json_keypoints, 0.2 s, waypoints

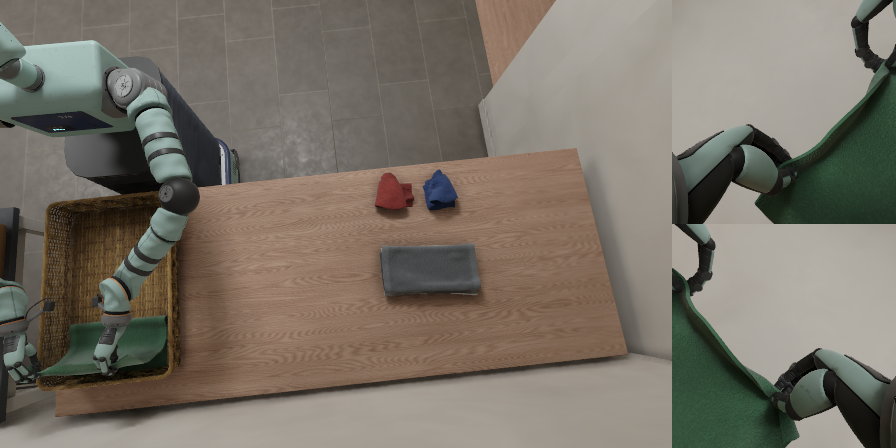R 761 -93 207, 70 11 -71, 70 11 70, 0, tips 13 36 102, 17 48 105, 4 49 105. L 761 103 206, 69 -12 -71, -70 12 -70, 0, tips 15 -37 102, 17 -48 104, 4 -49 104. Base. Camera 643 700 1186, -20 0 -98, 9 100 -1
{"right": {"points": [677.3, -105.5, 292.2, 753.7, -93.8, 199.8, 767.8, -91.5, 213.9], "thumb": [13.3, 36.0, 102.4], "index": [17.3, 48.3, 104.8], "middle": [4.0, 48.7, 104.8]}, "left": {"points": [677.9, 118.0, 291.1, 754.1, 104.3, 198.8, 768.1, 101.9, 212.9], "thumb": [14.5, -36.5, 102.1], "index": [17.5, -48.3, 104.3], "middle": [4.1, -49.1, 104.2]}, "base": [0.0, 0.0, 0.000]}

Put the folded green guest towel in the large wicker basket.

{"right": {"points": [688.8, -105.6, 280.6, 765.4, -94.0, 188.4, 779.4, -91.8, 202.5], "thumb": [15.1, 48.1, 97.5], "index": [16.8, 37.3, 100.5], "middle": [4.1, 43.5, 102.5]}, "left": {"points": [689.5, 116.9, 279.4, 765.8, 103.1, 187.3, 779.8, 100.8, 201.4], "thumb": [14.6, -46.9, 97.9], "index": [17.0, -38.4, 100.3], "middle": [4.2, -44.4, 102.1]}, "base": [0.0, -0.1, 0.000]}
